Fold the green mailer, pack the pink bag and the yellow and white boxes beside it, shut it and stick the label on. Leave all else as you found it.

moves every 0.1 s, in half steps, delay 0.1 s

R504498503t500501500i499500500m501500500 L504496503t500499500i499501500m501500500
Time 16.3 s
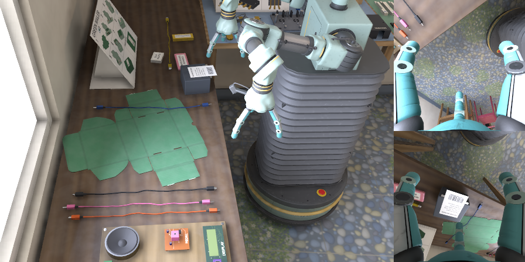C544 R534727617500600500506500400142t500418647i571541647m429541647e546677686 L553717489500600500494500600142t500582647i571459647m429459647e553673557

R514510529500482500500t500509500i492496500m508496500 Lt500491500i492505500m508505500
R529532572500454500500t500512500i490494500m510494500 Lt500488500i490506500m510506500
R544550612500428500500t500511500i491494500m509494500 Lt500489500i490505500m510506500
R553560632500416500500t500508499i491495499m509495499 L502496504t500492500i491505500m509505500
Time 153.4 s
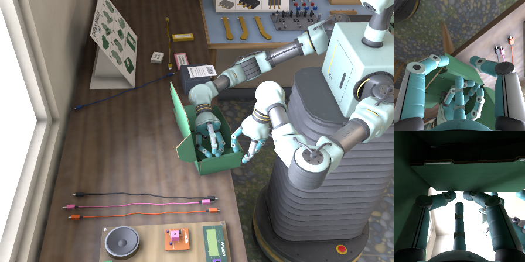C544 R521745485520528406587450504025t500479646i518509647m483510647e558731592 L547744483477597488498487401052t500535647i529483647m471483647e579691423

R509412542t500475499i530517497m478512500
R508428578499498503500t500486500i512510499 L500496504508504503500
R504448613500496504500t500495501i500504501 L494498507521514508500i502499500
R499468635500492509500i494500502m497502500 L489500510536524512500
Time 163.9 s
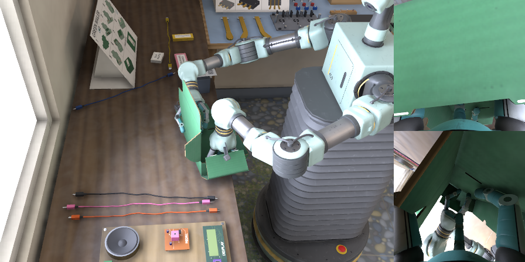C544 R506758527515549414597509522073t500451646i529523645m459524647e558726613 L529765493500600500419500441041t500528646i525486647m475486647e570697436

Ri522505501 L504514498t500503501i507495502m496497501
Ri524506501 L501494511t500511501i515490501m487492501
Rt500504500i527503500 L498466529t500519501i525484500m477486500
Rt500504500i529503500 L498428538t500523500i533480498m470482498
Rt500504500i531503499 L498390534t500515499i517490498m483490498
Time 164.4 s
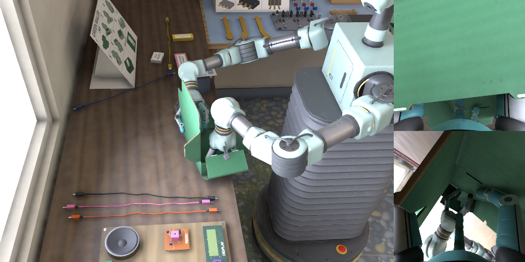C544 R506758527515550414597509522074t500452646i530525646m459524647e558726613 L529763495501600500419501441076t500543647i542475648m460477648e568694439

Ri532503499 L506368513503500501500i502500499m496498499
Ri532505498 L514362491507498501500i494504500m504502500
Ri533505497 L527378463527492505500t500501500i494504500
Ri535505497 L541404441551482509500
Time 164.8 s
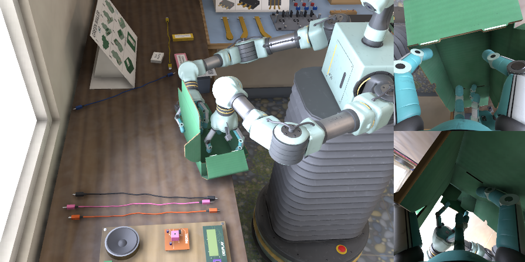C544 R506758527515549414597508522075t500452647i533525647m459524647e558726613 L530742497500600502420501440095t500554646i549471646m451472646e570682435

Ri536505496 L550432424570476514500
Ri537505496 L553450416579472514500
Ri537504495 L555462415582470515500
Ri537504495 L554468417585470516500
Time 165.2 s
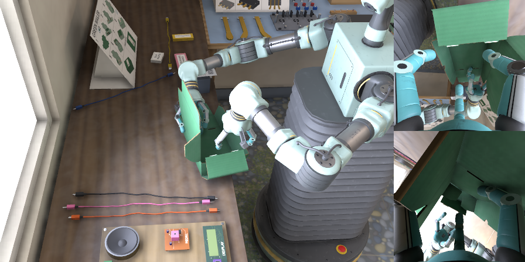C544 R506758526515550414597508522077t500452647i536525647m459524647e558726613 L537730486490591540427521434093t500554646i547473646m453472646e594693410

Ri538504494 L553486424583470517500
Ri539503494 L550508428583472517500
L541552441575474514500
Ri540504493 L530598455565476512500
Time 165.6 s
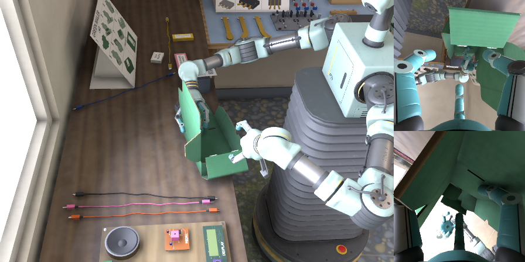C544 R506757526515550414597508522077t500452647i537524647m459524647e558726613 L546728474474561575435546440093t500554646i547473646m453472646e626701397

Ri540504493 L514628478551478509500
Ri541504493 L505636502539482508500e527564510
L495602531525488506500
Ri541504493 L487560557512494501500
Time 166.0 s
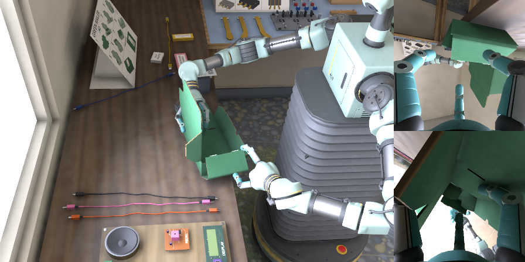C544 R506757526515549414597508522078t500452647i538524647m459524647e558726613 L548747471462535585439560448093t500554646i547473646m453472646e634710397

Ri542504492 L480516571494498496500
Ri543504492 L482490575476500491500
L483480568464500488500
Ri543504492 L482482561458500486500
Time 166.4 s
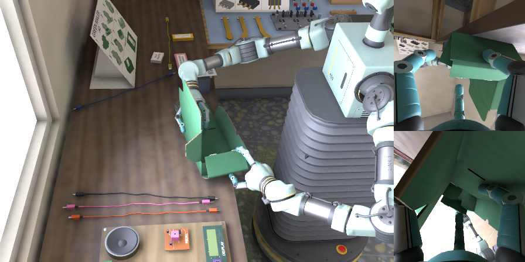C544 R506757526515549414597508522078t500452647i538524647m459524647e558726613 L546751482461539583441559445093t500554646i547473646m453472646e626710399

Ri544505492 L478488548461500487500
Ri544505491 L472494535468498488500t500499500
Ri545505491 L474498521479498492500
hold
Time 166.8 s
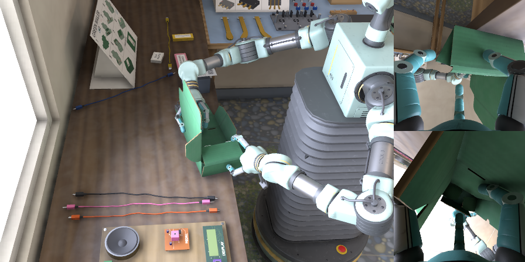C544 R506757526515549414597508522078t500452647i539524647m459524647e558726613 L542750489465559573445549433093t500554646i547473646m453472646e615705401

Ri546505491 L494498505495500498500i497502500m503502500
L496498502t500496500i492505500m508505500
Ri546505490 Li491505500m508505500
Ri547505490 Lt500495500m506504500
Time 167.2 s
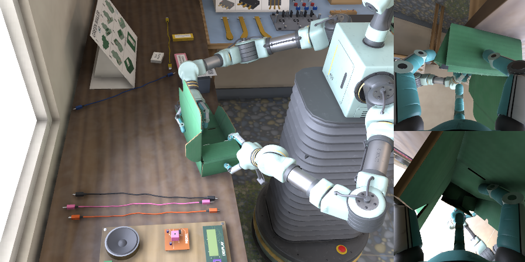C544 R506757526515549414597508522078t500452647i539524647m459524647e558726613 L541750490465562570445548431086t500553646i544475646m457475646e613705402

Lt500495500i496502500m504502500
Ri547505490 Li498502500m502501500
Ri548505490 Lt500497500i500501500
Lm499499500
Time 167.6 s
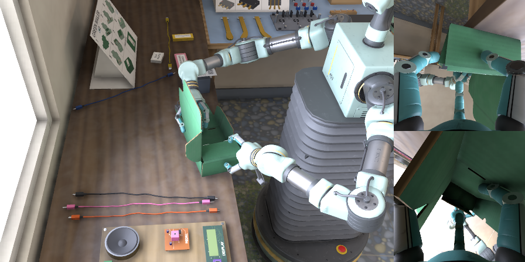C544 R506757526515549414597508522078t500452647i539524647m459524647e558726613 L541750490465562570445548431079t500551646i541477646m462478646e613705402

Ri548505489 L495500504495500494500t500492499i491505499m506504499
L486504504483498483500t500490499i489506499m508505499
L483506506474498472500m507504499
Ri548506489 L485506505474496468500t500493500i493504499m505503500
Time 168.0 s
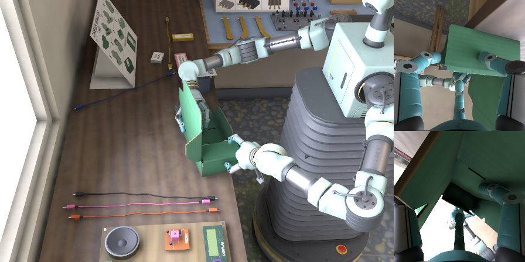C544 R506757526515549414597508522078t500452647i540523647m459524647e558726613 L540751490468567567448547429066t500545646i535480646m467481645e608704403

L492508506475498465500t500493500i494504499m504502500
L497510508476500463500t500494500i493504499m504502500
L500512509472502460500t500494499i491506498m505503499
Rt500503499 L500512509469500457500t500493499i490507498m506503499
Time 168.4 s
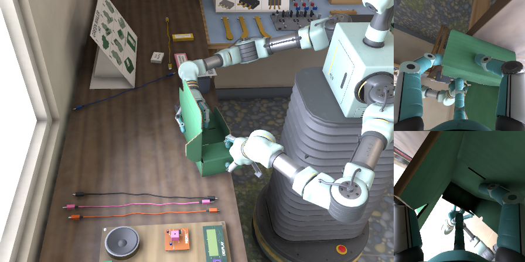C544 R506757526515549414597508522079t500452647i540523647m459524647e558726613 L539753490483581556458545421056t500539646i532481646m472484645e598700409

L501514511466500461500t500492499i490507498m507504498
Ri549506489 L500518509467498467500t500492499i490508498m508504498
L502518508472496478500t500492499i488508497m508504498
Rt500504500 L501516506480496485500t500491498i488509497m508504498
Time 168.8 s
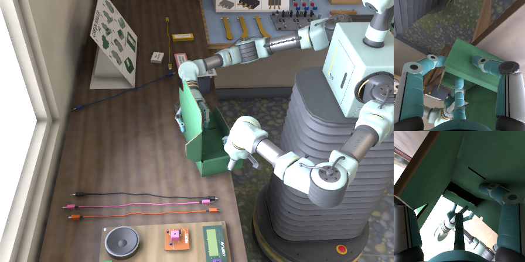C544 R507757526516549414597508522079t500452646i540523647m459524647e558726613 L540755491501592540468538413044t500533645i527484645m478487644e586696417

L500512504488496493500t500491498i488509496
L499510503t500495499i493507498m501500500
Lt500498500i497505499m497498502
Lt500500501i499504500m494497502
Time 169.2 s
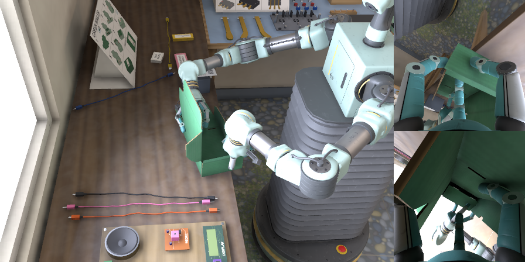C544 R507757526515549414597508522079t500452646i540523647m459524647e558726613 L541756491505594533471533410037t500530645i524485645m482489643e584695419

Lt500502501i500503500m494497502
Li500502501
Lt500502501i500501501
hold
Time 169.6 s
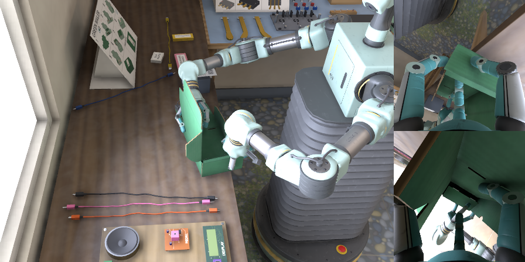C544 R507757526516549414597508522079t500452646i540523647m459524647e558726613 L541757491505594533471533410044t500532646i527486646m476485645e584695419

L499504503497500499500t500499500i496502499m501501500
L504514505483492501500t500491497i487507495m511507496
L508524507467484504500t500483494i478512489m521512490
L511526508461480507500t500482493i476514487m522513488
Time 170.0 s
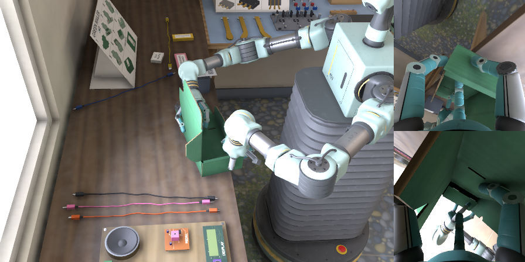C544 R507757526515549414597508522079t500452646i540523647m459524647e558726613 L541758491504596529473529408037t500529645i524486645m480488644e582694420

L507520506466480507500t500481493i476515487m517510491
L504514505471482509500t500482493i479515489m508505497
Rt500505500 L504510503472484511500t500483493i482514491m503502500
L504506505474486515500i485515492
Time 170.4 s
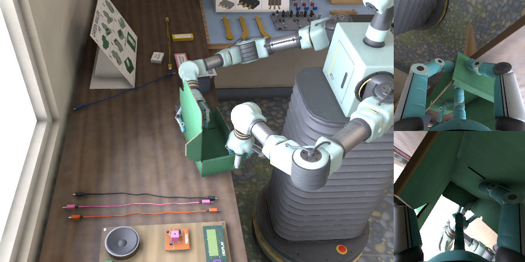C544 R507757526515549414597508522079t500452647i540523647m459524647e558726613 L544760491498600509483509402013t500521643i513490640m496497637e577691425

L504504505475486516500i487514493m502502499
L506502504479486521500i489513494m503503498
L511500504482486524500e483484521
L512498503487486524500t500486493i491511495
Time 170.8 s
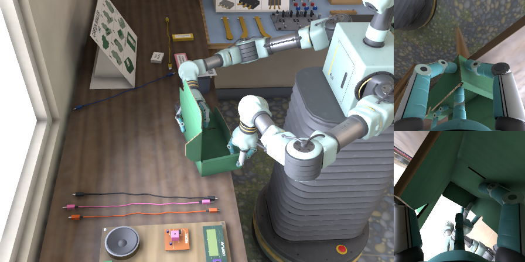C544 R506757526515548414597508522079t500452647i540523647m459524647e558726613 L545761491488599495491494401009t500519643i510494639m494497638e574689429

L512496503488486521500t500482491i488513493m509504496
L510496502493490514500t500484493i491511496m508503498
L507498501497494508500t500489495i495508498m506501499
L505498502504498505500t500487493i493509495m509503495
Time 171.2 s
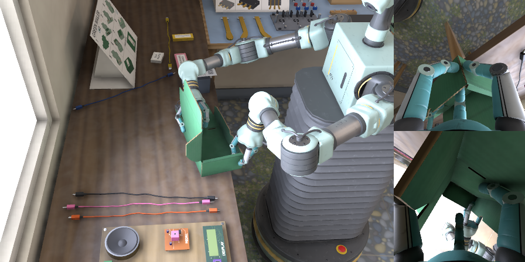C544 R506757526515548414597507522079t500452647i540523647m459524647e558726613 L546760491478597489499488401007t500516643i508496641m492497641e573687431

L504500500513500505500t500485491i490510492m513505491
L504498498521500508500t500484491i489509491m514506490
L503498496526500508500t500486493i491508494m511505493
Rt500504499 L502498495527500510500t500486493i490508493m513506492
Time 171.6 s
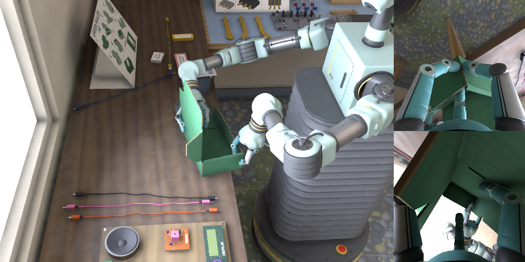C544 R506757526516548414597507522079t500452647i540523647m459524647e558726613 L547760491474597496500496400006t500515643i509497642m492497641e577690425

L503498496527500510500t500488493i491507493m511506492
Ri548507489 L501498497519500507500t500487493i489508492m513508491
Li487509491m514510489
Lt500487493i487508491
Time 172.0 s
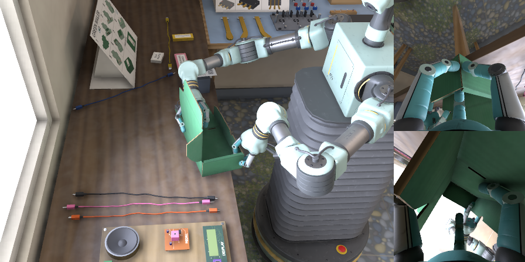C544 R507757526516549414597507522079t500452646i540523647m459524647e558725613 L547760491470595509500510400006t500514642i509498642m492495642e584694419

L501498502
L502500504489500496500t500490494i489506493m512509490
Rt500503500 L500500504479500492500t500494497i494503497m507507495
L501500506472500491500t500493496i493503496m508508493
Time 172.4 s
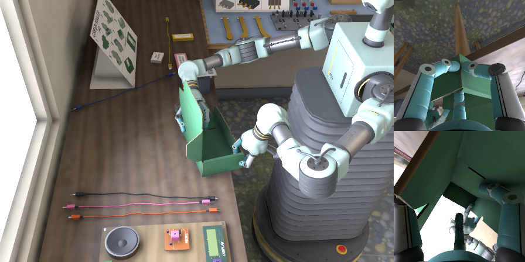C544 R507757526516549414597507522079t500452646i540523647m459524647e558725613 L547760491471595507500507400006t500514642i509497642m492495642e581693421

L498500505472500491500t500490495i491505494m511509491
L500500504480500494500t500488493i488506492m514510489
Lt500486492i487506492m515510489
Lt500488494i490504495m512508492
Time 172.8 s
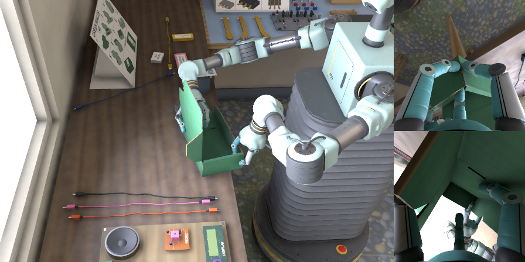C544 R507757526516549414597508522079t500452647i540523647m459524647e558725613 L547760491475597493500493400006t500515643i508497641m492496641e575689428

Lt500487493i489505494m514509490
Lt500486492i488506493m515510489
hold
R499522507t500501500i506497501m507496500 Li488505493
R493500514i494495500m510494500
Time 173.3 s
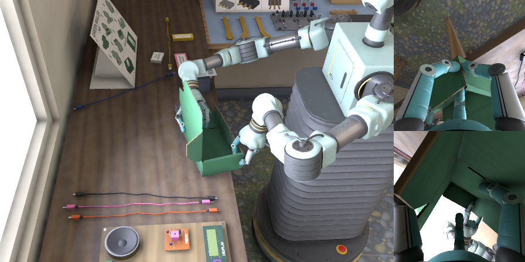C544 R506757526516549414597508522077t500452647i539523647m460523647e558725613 L547760491476597493499492400006t500515643i508497642m492496641e575689428

R485482534i491494500m510494500
R471464560t500501500i491492500m511494500
R461458587i489493500m511494500
R456464604i489494500m511494500 Lt500488494i490503495m512509491
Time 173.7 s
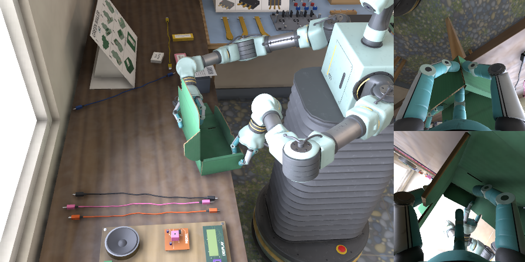C544 R502754535515549414597509522057t500452647i527515647m473516647e557722617 L547760491476597493499492400006t500514643i508497642m492496641e575689428

R465460609i489494500m511494500 Lt500490494i491502496m510509492
R481448606t500502500i496498499m503498499 Lt500493496i495500498m507507495
R514426591t500513498i488493494m511493494
R549406568499500498500t500503500i496498500m503498500 Li495499498
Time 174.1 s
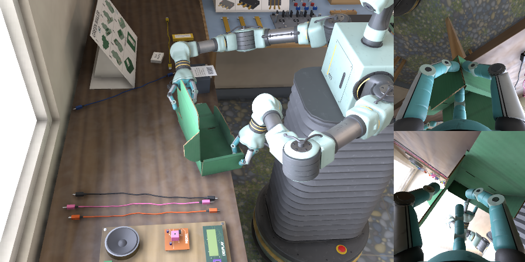C544 R498746552514548414597509521039t500456646i517510645m483510645e557715625 L547760491476597493500492400006t500515643i509497642m492496642e575689428

R575404523499502489500t500508500
R583422466498506477500t500511501i500500503m500500503
R574454413496508464500
R560482377495510456500t500512500m502499500
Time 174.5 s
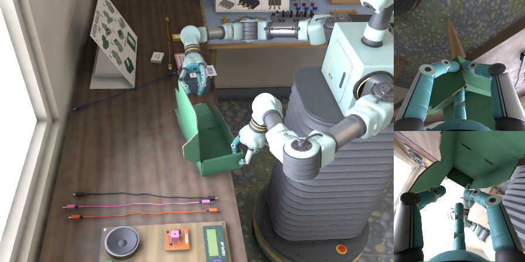C544 R510732551516546413598499518027t500469647i514508647m485508647e562715635 L547760491475597493500492400006t500515643i509496642m492496642e575689428

R549498358493512452500t500513500 Lm507508494
R544506354492512451500t500512500e481550412 Lt500491495i493500497m509509493
R544508354493512452500t500508496i488493493m512493493e485552407 Lt500489494i490501496m511510491
R542508354494512454500t500503500i500500499m500500499e490550403 Lt499487493i488503494m514511489
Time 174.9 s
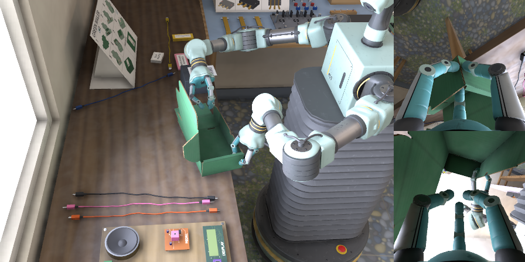C544 R517733526522537410595473512013t500483646i511506646m489507646e559722623 L547760491476597493499492400006t500514643i509496642m492496641e575689428

R541510355496512458500t500501501m498501501 Lt499486492i487503493m515512488
R537514352496510464500
R533518352497506475500 Lt499492496i493499498m509509493
R528522352 Lt499493496i495498499m508508494
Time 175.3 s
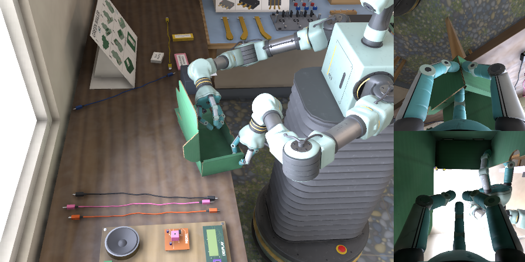C544 R523735501525529408588453508015t500484647i513507646m487507646e558729605 L547760491476597493499492400006t500514643i508496642m492496642e575689428

R523530370 Lt499493496
R517542399 Lt499491494i492500496m511510491
R510542436500502500500 Lt499492495i493499497m509510492
R505528469 Lt499491495i492500497m511510491
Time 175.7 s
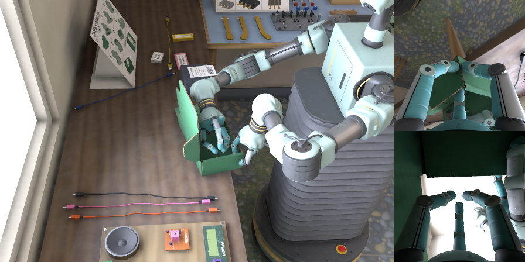C544 R526742482525529408586450508015t500484647i513508646m487507646e558731589 L547760491475597493499492400006t500514642i508496642m492496641e575689428

Lt499492496i494499498m510510492
Lt499493496i495498499m508509493
Lt499493496
Lt499493496
Lt499493496m509509493
Lt499493496
R503496505 Lt499493496
R503494507 Lt499493496
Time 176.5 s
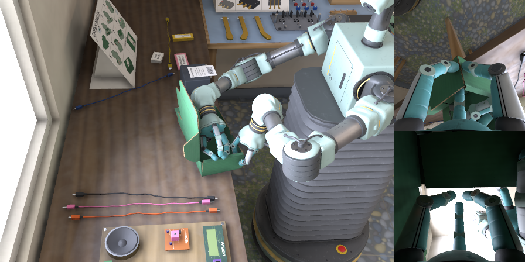C544 R526743480524528407587451508015t500484647i513508646m487507646e558732588 L547760491476597493500492400006t500514642i508495642m492496641e575689428

Lt499493496
R503496505 Lt499493496
Lt499493496
Lt499493496
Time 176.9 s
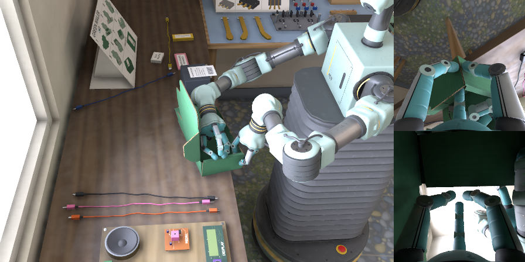C544 R526743481524528407587451508015t500484647i513508646m487507646e558732589 L547760491476597493500492400006t500514642i508495642m492496641e575689428

Lt499493496
Lt499493496
R503506501 Lt499493496
R503516501 Lt499493496i496498499
R503522501 Lt499493496m510510492
R504522503 Lt499493496
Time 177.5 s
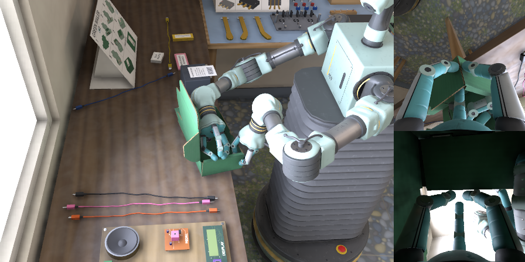C544 R526745481525528407587451508014t500484647i512508646m487507646e559732588 L547760491475597493499492400006t500514642i508495642m492496641e575689428

R504522503 Lt499491495i494499498m511510491
R504526500i505499502 Lt499489494i492501496m514511489
R504532500i506499502 Lt499487493i489502495m516513487
R505538502i507498502 Lt499486492i489503494m517513485
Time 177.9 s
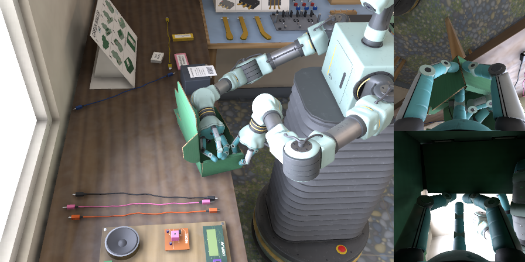C544 R526746481525527407587451509012t500486646i508511645m487507646e559733587 L547760491475597493500492400006t500514642i508495642m492496641e575689428

R505538502t500497501i508498503 Lt499486492
Ri511495503 Lt499486492m518513485
Rt500494502i512494503 Lt499486492
Rt500493502i513493503 Lt499486492
Rt500492502i514493503 Lt499486492i490503495
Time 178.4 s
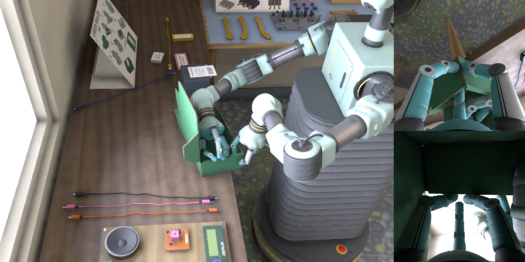C544 R525747481525527407587452509011t500488645i507512645m487507646e559733587 L547760491476597493499492400006t500514642i508495642m492496641e575689428

Rt500491503i515492503 Lt499486492
Ri517492503 Lt499486492m518513484
Rt500490504i518492504 Lt499486492
Rt500490504i517494504 Lt499486492
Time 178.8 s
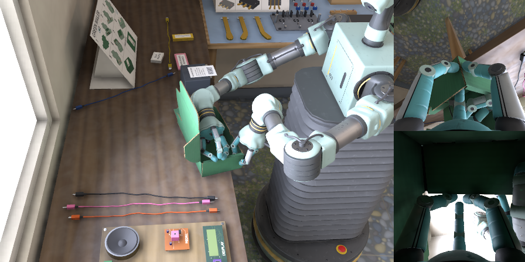C544 R526747481525527407587451509012t500487645i508511645m487507646e559733587 L547760491476597493499492400006t500514642i508495642m492496641e575689428

Rt500489504i518494504 Lt499486492
Rt500489504i519493503 Lt499486492i491503495m519514484
Rt500488505i520493504 Lt499486492
Ri521493504 Lt499486492
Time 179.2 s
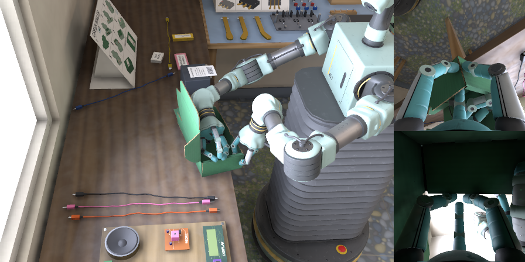C544 R526747481525527407587451509012t500487645i508511646m487507646e559733587 L547760491476597493499492400006t500514642i508495642m492496642e575689428

Rt500487505i522493504 Lt498486492m519514483
Ri523492503 Lt498486492i491502496
Rt500486505 Lt498486492
Ri524492503 Lt498486492
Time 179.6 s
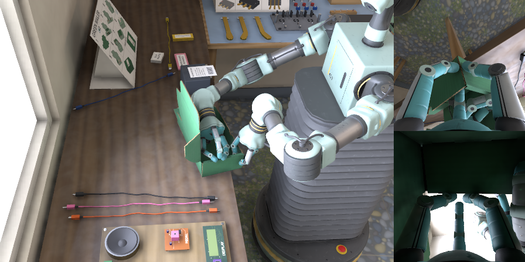C544 R526747481525527407587451508012t500486646i508511646m487507646e559733587 L547760491476597493500492400006t500514642i508495642m492496642e575689428

Rt500485505i525491503 Lt498486492
Ri526491503 Lt498486492i492502496
Rt500485505i527491503 Lt498486492
Ri528491503 Lt498486492m520514482
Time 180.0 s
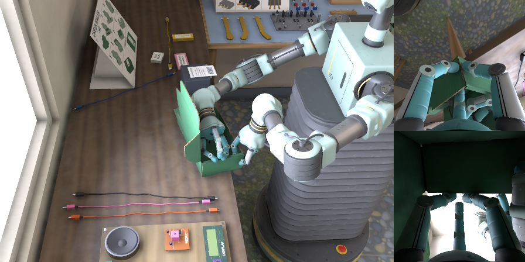C544 R526747481524527407587451508012t500485646i509510646m487507646e559733587 L547760491476597493500492400006t500514642i508495642m492496642e575689428

Rt500485505i529490503 Lt498486492
Ri530490503 Lt498486492
R503522501t500478503i536493501m494504500 Lt498486492
R503488501t500468501i546499499m487508500 Lt498486492
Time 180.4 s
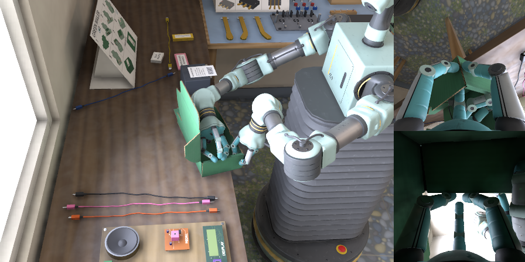C544 R526747481525527407586450508013t500484647i510509646m487508646e559733587 L547760491476597493500492400006t500514642i508495642m492496642e575689428

R499458516508498503500t500458498i555506496m481511500 Lt498486492
R500440551524496509500t500459495i557513493m480511500 Lt498486492
R499434589542494514500t500474495i546511492m486508500 L503498496t498487492m518513484
R496436619552496518500t500486497i521509497m493504500 L506498489498504501500t498487492i492503496m516513485
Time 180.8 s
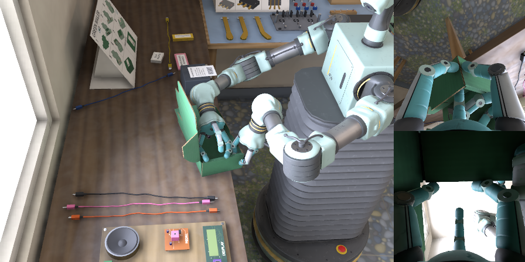C544 R525740485525535410587451505085t500440645i552512644m467519647e555724594 L547760491476597493499493400006t500513642i508494642m493495642e575689428

R501444630553498515500t500514502i474503502m510494497e470394591 L508498479498506501500t498487492m518515483
R499458631543504513500t500531501i447491498m524486492e486418593 L511496471500512500500t498488493i493502497
R500474628530510508500t500509503i488509504m497502501 L512498464500514500500t499494497i498499501m511512490e531490463
R499486626517514503500t500504501i501508503m488507503 L511498457500516500500t499494497
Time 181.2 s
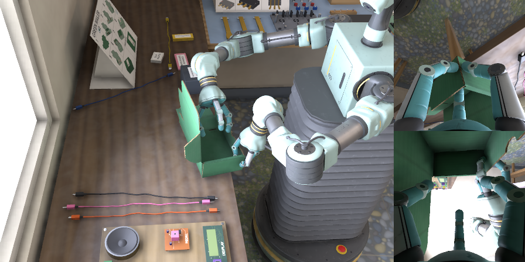C544 R525732506521561424591459492054t500455645i532514643m478513643e551709611 L548760487475597494495492400006t500513642i508494642m493495641e579689423

R504494626507516501500t500502501i506506503m486508504 L511498457498518501500t499494497i498499500m511512489
R509496628502516499500t500505500i499500500m493504501 L509498458498518501500t499493496
R513500631500514500500 L509498463500516500500t499493497
R513500633500512500500 L508498465500514500500t499493497
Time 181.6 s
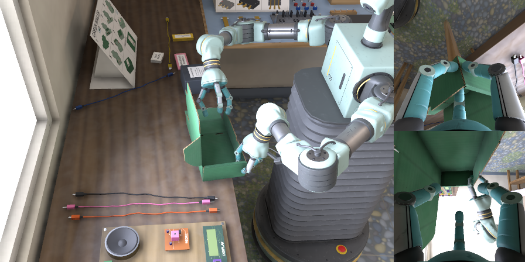C544 R525732528513565425590460482072t500456647i539522647m463521647e558709631 L549760480475597496485492402007t500514642i509494643m492495641e586687416

R514500619500510500500 L508498474500510500500t499493497m511511490
R510500579 L506498484t499493496
Lt499493496
Lt499493496
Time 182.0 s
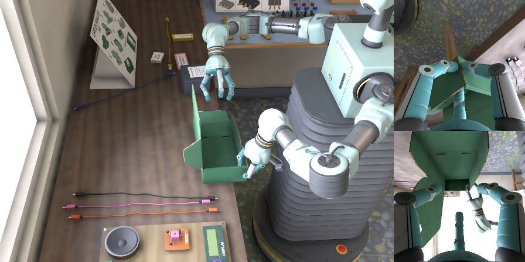C544 R527732546509565424589460477072t500456647i538522647m462522647e565709644 L550760476475597498479492403007t500514642i509494643m492495641e590687413

Lt499493497i497500499
Lt499493497
Lt499493497
Lt499493496
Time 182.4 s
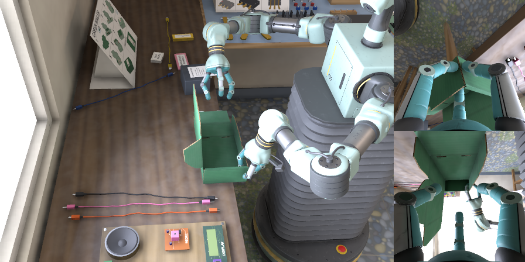C544 R527732546509565424589460477072t500456647i538522647m462522647e565709644 L550760476475597498479492403007t500514643i509494643m492495641e590687413

Lt499493496
R502498499 Lt499493496
Lt499493497
Lt499493497
R502498499 Lt499493497
Lt499493497
Lt499493496
Lt499494497i498500499m510509492
Lt500498499i499500500m504504497
Lt500501500i501500500m499500500
Lt500502500i502499500m498499500
Lt500503500i503498500m498499500
